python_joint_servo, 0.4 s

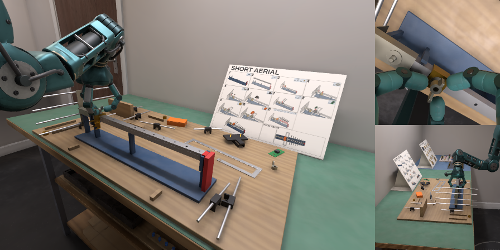R joints -18 4 112 41 -101 116, 370 172 116, 0 3 -100, 9 -100 -3, 26, tips 0 -22 137, 19 11 136, -18 10 136. Torso joints 767. Base. Camera 64 -362 315, 78 50 -38, 56 -83 5
arm.servo_j([-0.310, 0.070, 1.947, 0.722, -1.761, 2.020])
arm.gripper.move(0.026)
arm.move_thumb(0.000, -0.022, 0.137)
arm.move_index(0.019, 0.011, 0.136)
arm.move_middle(-0.018, 0.010, 0.136)
torso.move(0.767)
base.move(0.000, 0.000, 0.000)

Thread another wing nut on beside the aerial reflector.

arm.servo_j([-0.236, 0.211, 1.871, 0.805, -1.963, 1.844])
arm.gripper.move(0.030)
arm.move_thumb(0.000, -0.024, 0.137)
arm.move_index(0.021, 0.012, 0.137)
arm.move_middle(-0.020, 0.011, 0.137)
